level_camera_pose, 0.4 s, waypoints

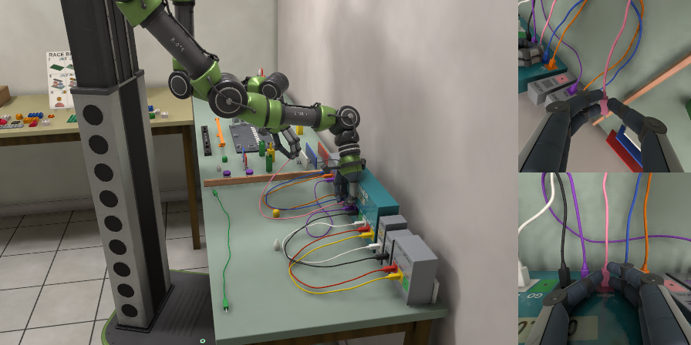R 241 670 1169, -5 100 5, -29 -7 95, 4, tips 0 -10 144, 12 12 147, -12 11 147. L 98 617 1391, 43 86 -26, -58 49 66, 5, tips 0 12 145, 12 -10 147, -12 -11 147. Base. Camera 1508, -1 44 90, 100 2 0
R560668542495600505471493595004t500500500i500500500m500500500 L524654598543586474442549566005t500500500i500500500m500500500 B500500500

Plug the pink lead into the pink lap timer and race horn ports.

R562667542495600506471493596000t500514493i500486494m500487495 L525654598543586473442549565000t500493498i500506498m500507498
